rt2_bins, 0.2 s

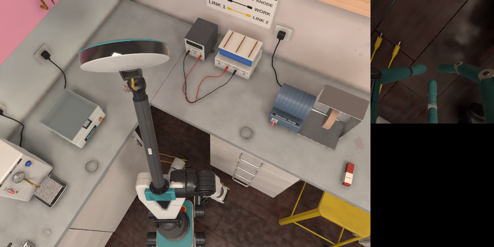R 374 -24 140, -2 0 -100, -95 32 2, 22, tips 0 -18 199, 15 9 200, -15 9 200. Base. Camera -95 -224 2282, 38 8 -92, 0 -100 -8

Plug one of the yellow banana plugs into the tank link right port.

0 130 128 124 128 128 128 222 128 128 128 128 128 128 128 128 128 128 128 128
